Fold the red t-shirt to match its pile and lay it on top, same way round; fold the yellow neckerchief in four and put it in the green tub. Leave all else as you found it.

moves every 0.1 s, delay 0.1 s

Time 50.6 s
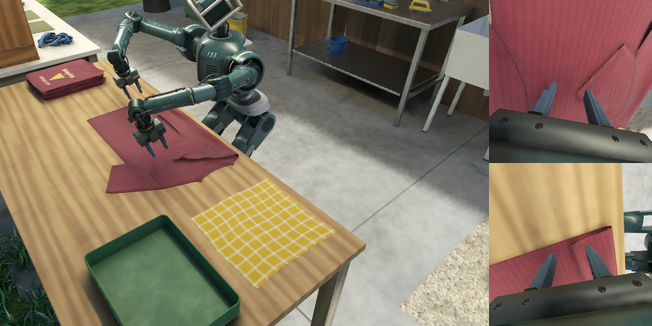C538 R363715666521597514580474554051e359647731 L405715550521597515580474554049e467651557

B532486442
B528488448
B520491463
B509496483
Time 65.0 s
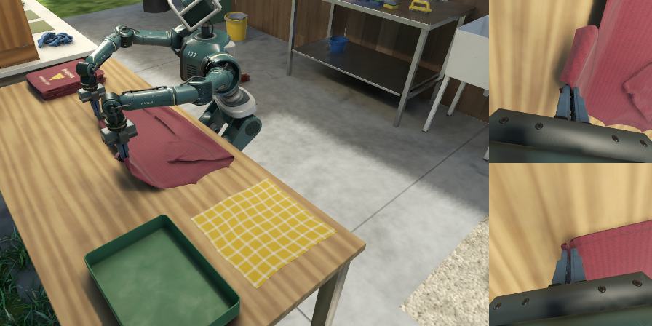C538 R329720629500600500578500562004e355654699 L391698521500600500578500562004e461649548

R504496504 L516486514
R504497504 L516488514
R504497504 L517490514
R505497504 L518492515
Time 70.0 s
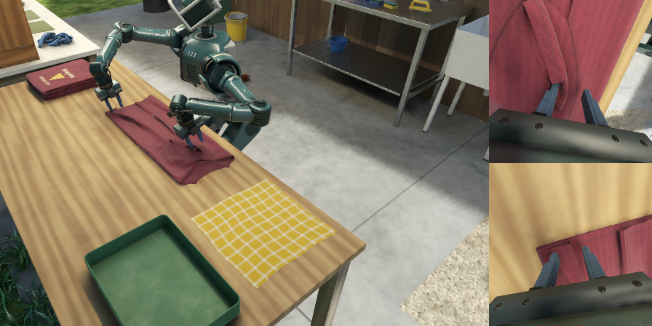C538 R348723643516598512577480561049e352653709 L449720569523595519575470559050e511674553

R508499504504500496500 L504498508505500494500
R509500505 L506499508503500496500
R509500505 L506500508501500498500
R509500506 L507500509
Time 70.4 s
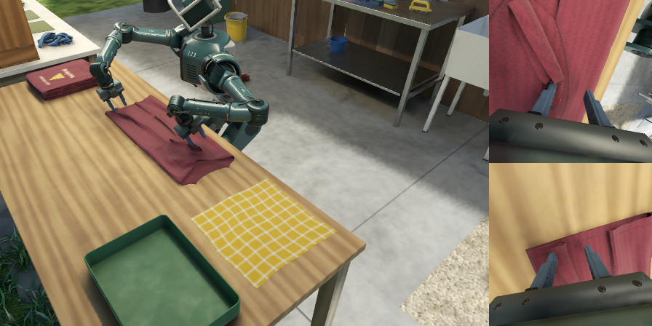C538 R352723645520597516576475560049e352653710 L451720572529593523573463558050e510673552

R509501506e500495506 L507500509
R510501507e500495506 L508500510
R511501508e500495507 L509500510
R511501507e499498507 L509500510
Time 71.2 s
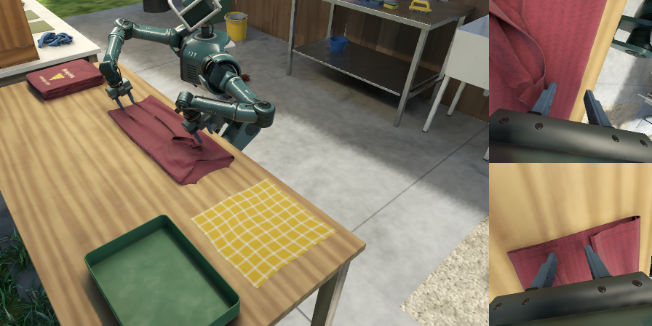C538 R360723651520597516576475560049e352650715 L458720579529593523573463558050e516677556

R506499505 L505499505
R506496505 L505496504
R505493504 L504494504
R504490504 L504491503
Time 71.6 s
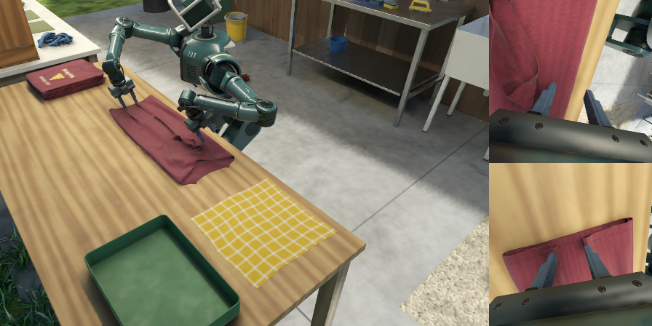C538 R362722653520597516576475560049e352649717 L460718581529593523573463558050e518678557

R504489503 L504490502
R504488503 L503490502
R503489502 L502490502e501495500
R502492501 L501492501
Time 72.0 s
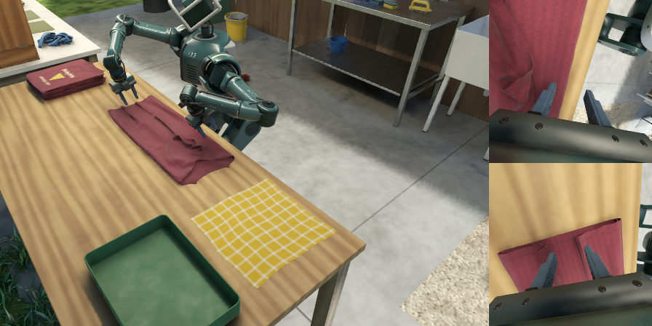C538 R364717654520597516576475560049e352647719 L462714582529593523573463558050e519678557

R501494501 L500495501
L500498500
R500499500
hold
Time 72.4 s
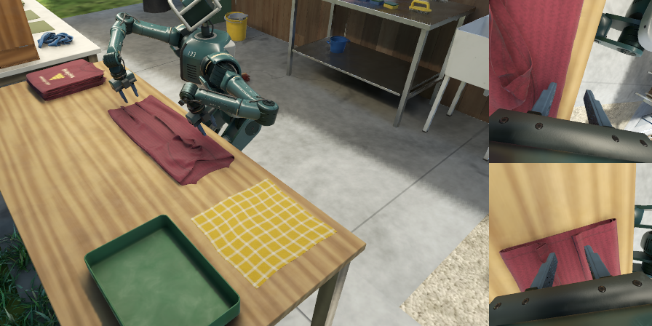C538 R364715654520597516576475560049e352646719 L462713582529593523573463558050e519677557

L500500500
hold
R499500501500499500500 L499500499500498499500
R498499501499497500500 L497500498499496499500
R495499502499496500500 L495500498498493498500
R494498503498494501500 L493500497497490498500
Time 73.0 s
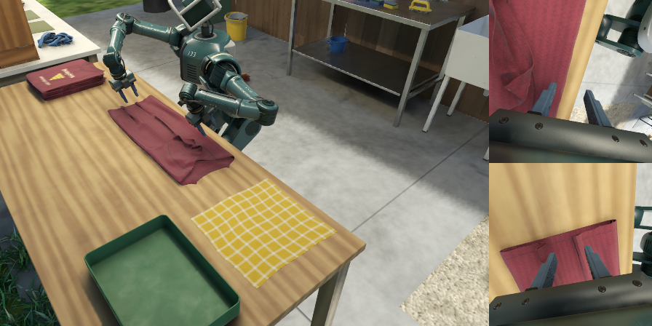C538 R364715654519597516574475562049e352646720 L461713582529593524570462561050e518676557

R492498504498493501500 L492500496496488497500
R492498504498492501497 L492500495496487497497
R491498504498491501500 L491500495495486497500
R491498505498491501500 L491500495495486497500
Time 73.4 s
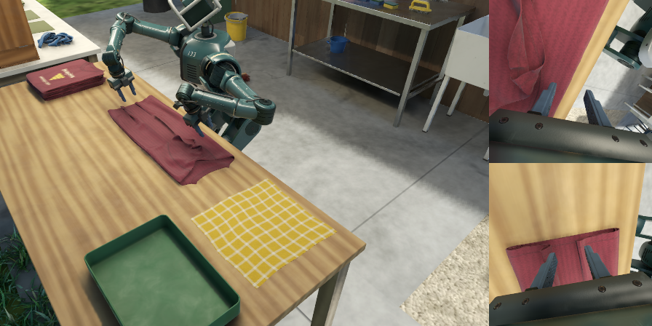C538 R360714656516598515567478570046e352646723 L457713580529593524556463574047e515674555

R491498505497491501500 L491500495496486497500
R492498504497491501500 L491500495496486497500
R491498504498491501500 L491501494496486497500
R491498504498492501497 L491501494495486497497
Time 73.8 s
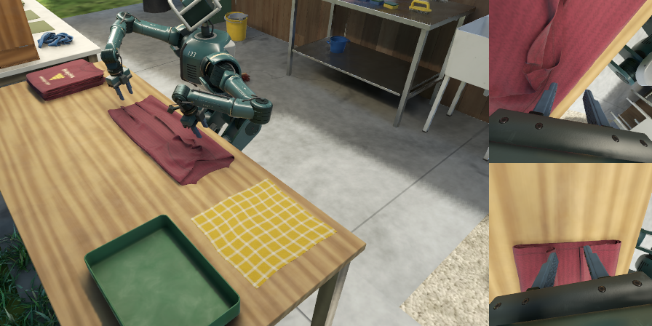C538 R357714658513598513558482580046e352646726 L454713578528593524538467586047e511672553

R491499504498492501500 L491501494495486497500
R492499504498491501500 L491500495495486497500
R492498505497491501500 L491500494496486497500
R492498504497491501500 L491501494496486497500
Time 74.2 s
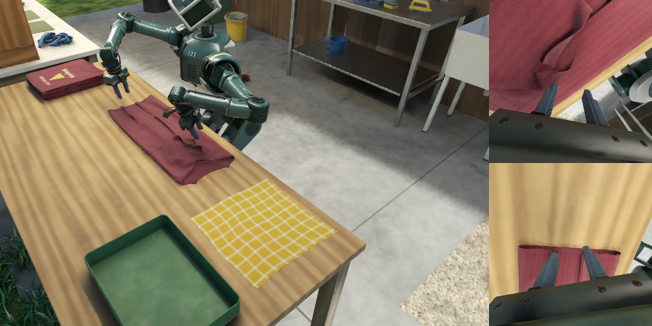C538 R353713660510599511547486587043e352647729 L450713576527593523517472594044e508670551

R492498504498491501500 L491501495496487496500
R491499504498491501500 L491501494496486496497
R491499504497491501497 L491501494495486497500
R492499504497492501500 L492501494495486497500
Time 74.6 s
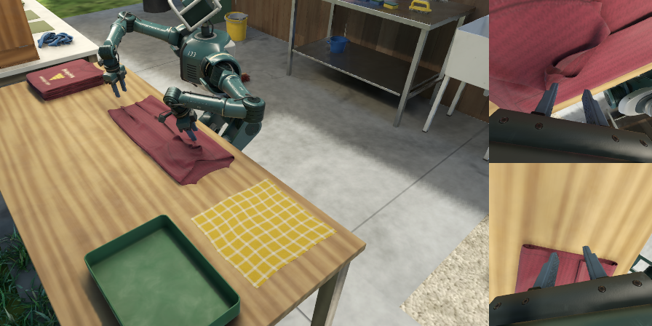C538 R349712662507599508536490593043e352648733 L446713573528593523496477597041e505669549

R492498504498492501500 L492501493495486497500
R492498504498491501500 L491501493496486497500
R492498505498491501500 L492501493496486497500
R492499505498491501500 L492501494496486497497
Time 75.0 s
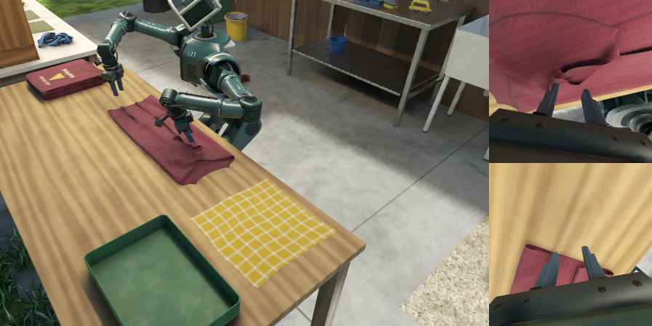C538 R346712663505600505524494597040e352649736 L442714571527594522476484596041e502668548

R492499504498491501500 L491502494495486497500
R491499504498492501497 L491503493495486497500
R491499504498492502500 L492507493496486497500
R492499504498492502500 L492512493496487497500
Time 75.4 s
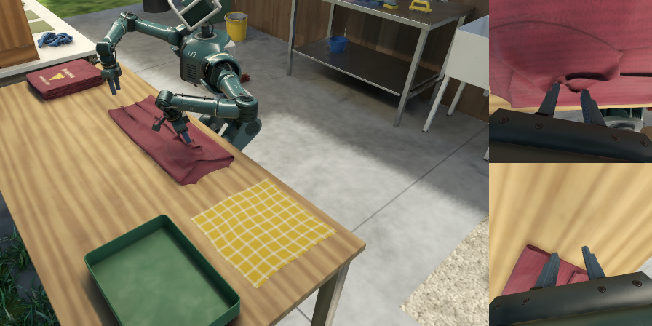C538 R342711665503600502512497599037e352650739 L438715568527594522456492589038e498667547

R493499504499493501500 L493515493496488497500
R494499504499494501500 L493516495497489497500
R495499502499495501500 L495513496498491498500
R497500501 L497508497498494499500
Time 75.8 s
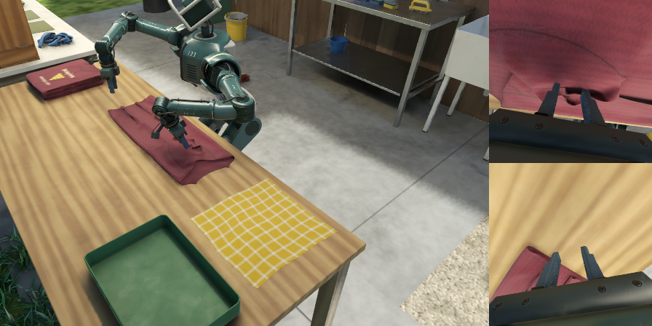C538 R340711667501600500502500600037e353650741 L435721566527594522441498581038e495667546

R498500501500498500500 L499504498
R499500501500499500500e501498500
Re501497499
hold
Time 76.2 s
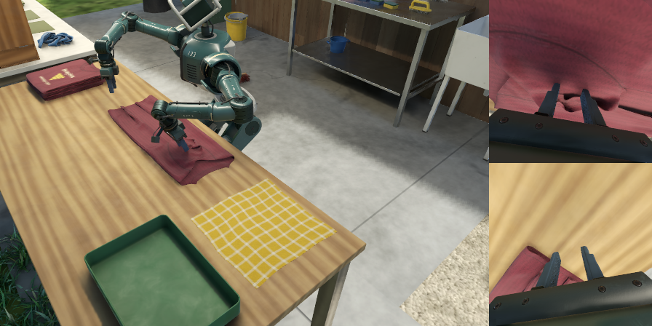C538 R339711667500600500499500600037e353650741 L435723565527594522438500578038e495668546

hold
L501500502
L503500503
L506501505
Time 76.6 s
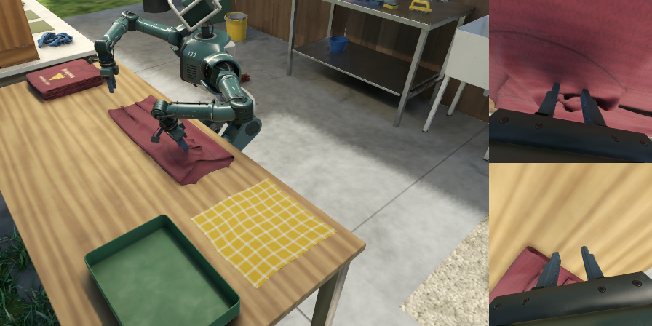C538 R339711667500600500499500600037e353650741 L435723566527594521438500578038e496668547

L508501507
L510501509
L511500510
L512500510
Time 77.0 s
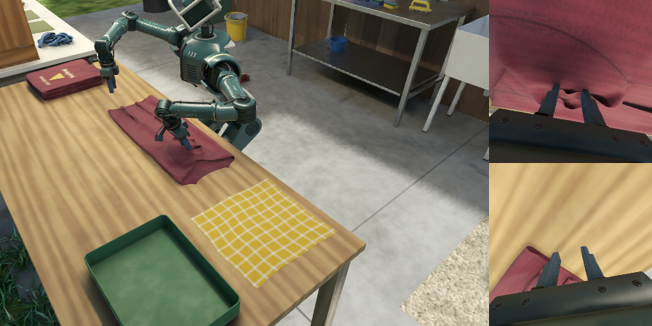C538 R339711667500600500499500600037e353650741 L439723569527594521438500579038e500669548

L512500510
L513500510
L513500511
L513500511
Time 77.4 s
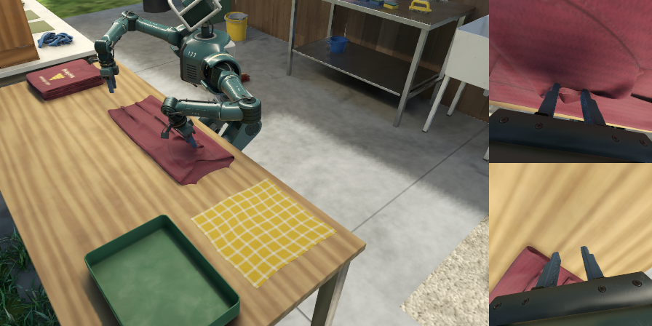C538 R339711667500600500499500600037e353650741 L444723573527594521438500578038e505670550

L513500511
L512500510
L510500508
L509498507
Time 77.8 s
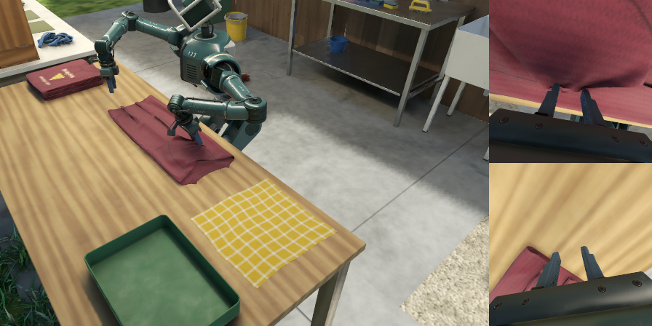C538 R339711667500600500499500600037e353650741 L449723577527594521438500578038e509671552

L508495507
L507490506e507505505
L506487505
L506486504
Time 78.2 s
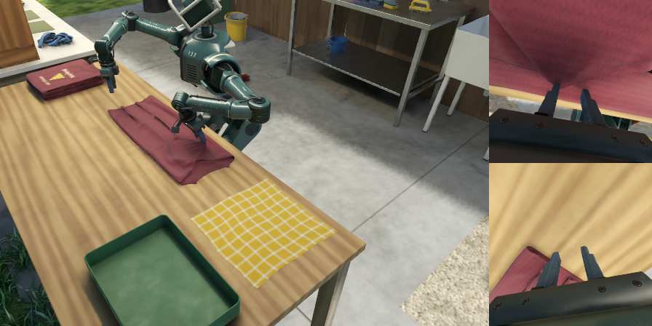C538 R339711667500600500499500600037e353650741 L453720579527594521438500578038e512673553

L505487504
L503489503
L501492501
hold
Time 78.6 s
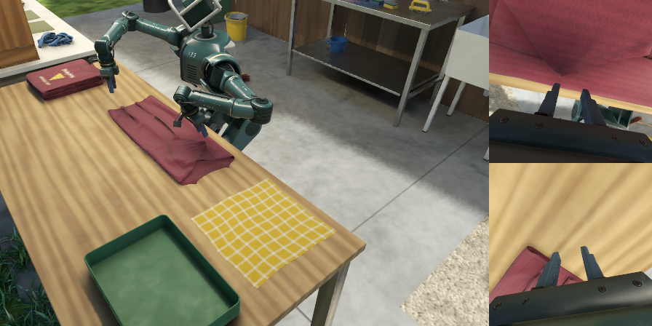C538 R339711667500600500499500600037e353650741 L455715581527594521438500578038e513673554

L500499500
hold
hold
B499499502
B499496508
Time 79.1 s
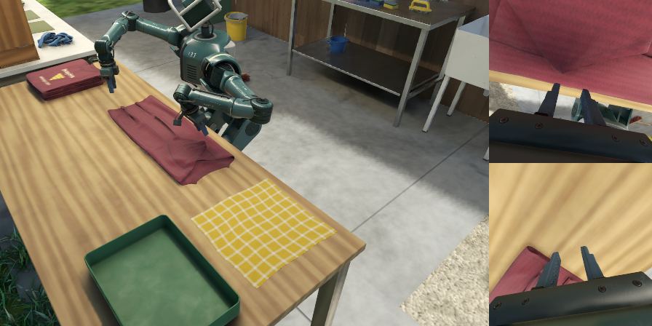C538 R339711667500600500499500600037e353650741 L455714581527594521438500578038e513673554

B498490516
B497484525
B496479534
B495475542
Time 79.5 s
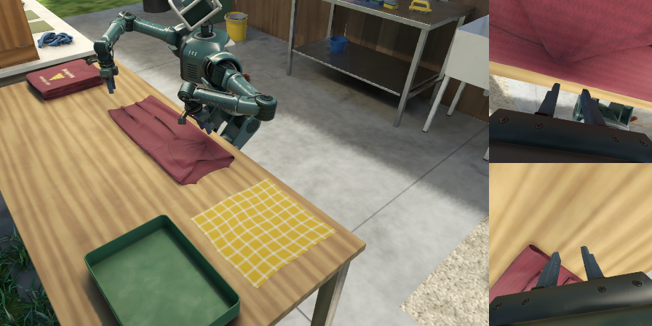C538 R339711665500600500492500600037e347650740 L460714586525594523433500574038e520673563

B494472548
B494468553
B494466557
B494463561
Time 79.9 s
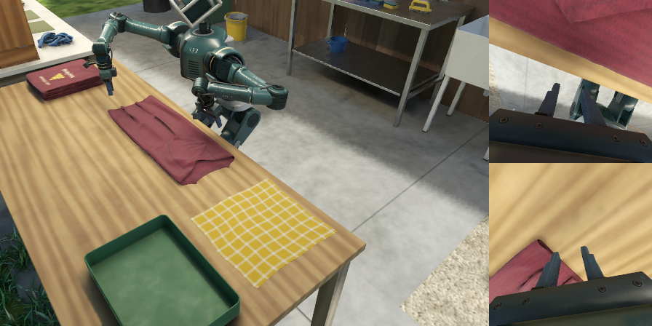C538 R338711659500600500477500597037e336650734 L470714600522594527422500563038e533673586

B493462564
B493461564
B493462563
B494463562
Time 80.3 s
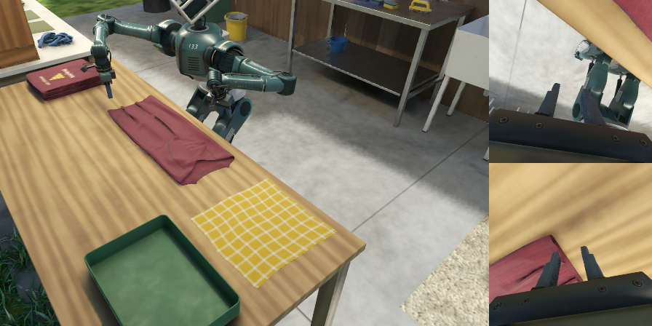C538 R339711652500600500460500592037e323650725 L480714618516594530412500547038e544673617

B494465559
B494467555
B494470550
B495474543
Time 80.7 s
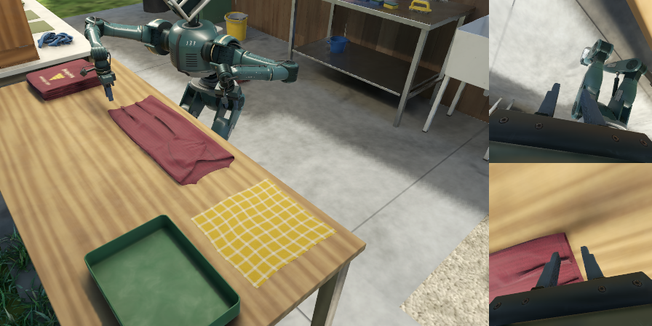C538 R341711646500600500445500584037e313650716 L485714636511594533405500532038e549673645

B496479535
B497484527
L500500500 B498489519
B499494511
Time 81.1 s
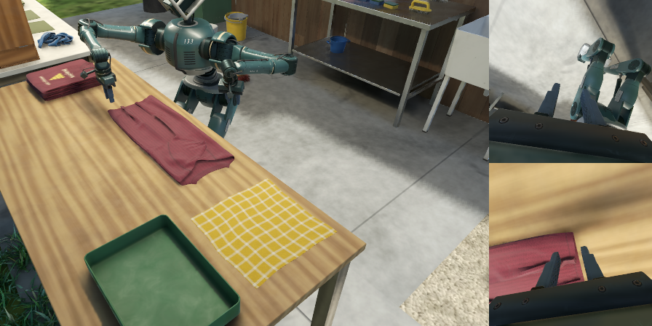C538 R342711643500600500438500579037e308650710 L487714645508594533403500524038e550673659

hold
hold
hold
hold
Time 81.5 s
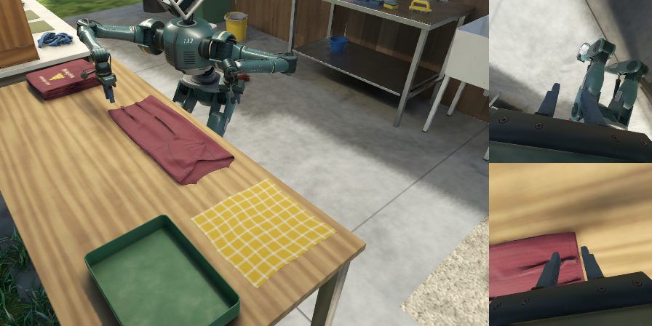C538 R343711642500600500438500578037e308650709 L487714646508594533403500524038e550673660

L494499501499501500500
L486498501499502501500
L477497502498504501500
L470497503498506501500
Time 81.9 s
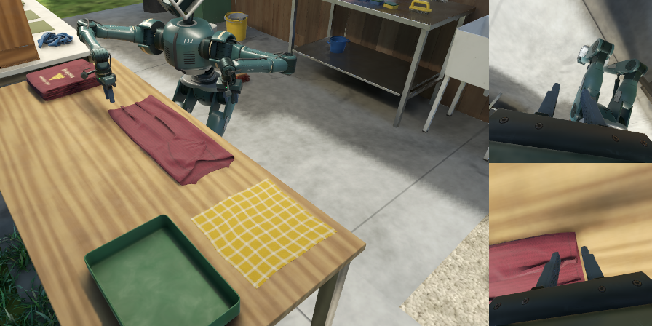C538 R343711642500600500438500578037e308650709 L482714646508594532404500527038e547671655

L463497503497507501500
R501501500500500500503 L458496504497507502500
R501501499 L457496505496507503500
L457497506496508503500e462478462
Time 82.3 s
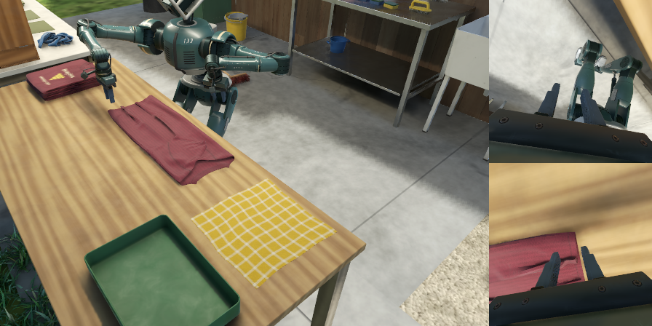C538 R343711642500600500438500578040e308650709 L465712648509596526407499537038e535663638

L458498506497508502500e457478464
R501501500 L458497505497508502503e454481467
L458498506496507502500
R502502499 L458498506496507503500
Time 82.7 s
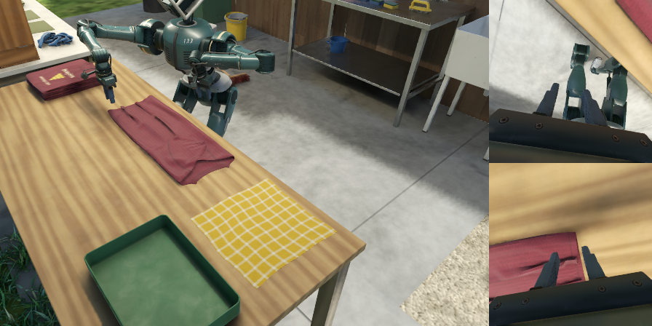C538 R343711642500600500438500578040e308650709 L447711651510597520412499547041e515655624

R501502499 L459499507496508503500
R501502499 L460499507496508502500
R501501499 L460499507497508502500
R502502499 L459499508497508502500e451489492
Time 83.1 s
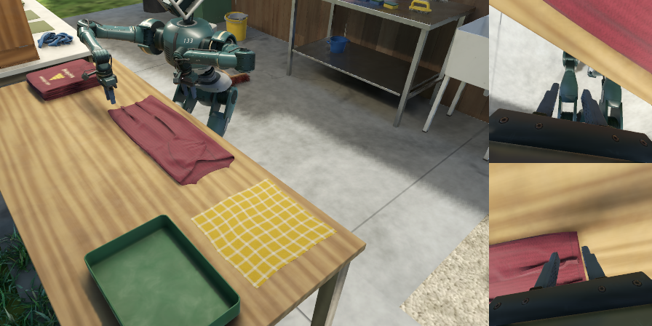C538 R344712642500600500438500578040e308650708 L430711655509599514418499557041e494651617

R502502499 L460500508496507503500
R502502499 L461500508496507503500
R501502499 L461500508497508502500
R501503499 L461500509497508502500
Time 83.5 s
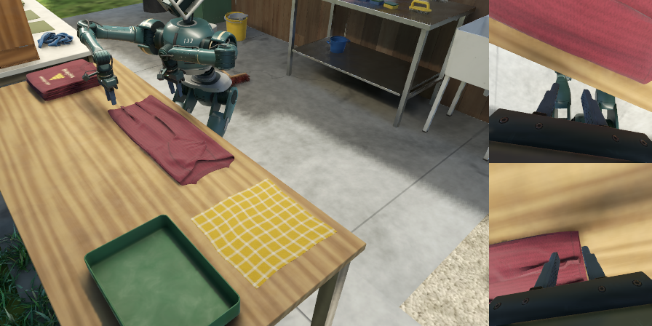C538 R344713641500600500438500578040e309650707 L413711659507599508425500566041e474647616

R502504499 L461501510496507502500
R503504499 L462503510497507503500
R503507499 L462508510498506503500e463500509
R503510498 L463513510498506503500
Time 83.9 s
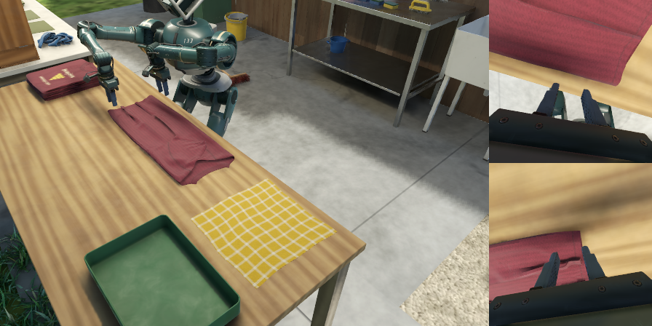C538 R345715641500600500438500578040e309651706 L397712664505600504432500573041e456647620

R503512498 L467516510497505503500
R503511498 L472516510498504503500
R502509499 L478513508499503503500
R501506499 L485509505499503502500
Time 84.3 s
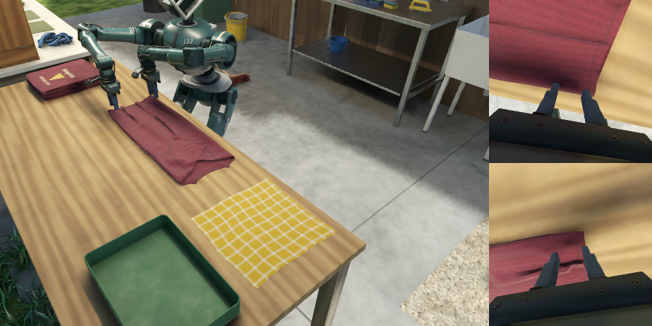C538 R346719640500600500438500578040e309653705 L385719668501600501437500578041e444650624

R501503500 L492504502
hold
L500500500
hold
R500501500 L500501500
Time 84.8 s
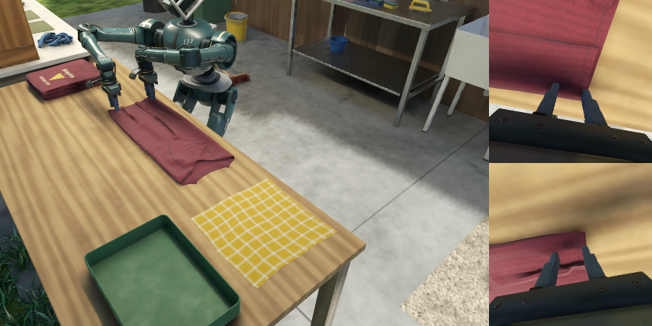C538 R347720640500600500438500578040e309654705 L383720669500600500438500578041e442651624

R499507499 L500507502
R497514499499500500500 L499513503500499500500
R497516499 L499515504
R497514499 L499513503
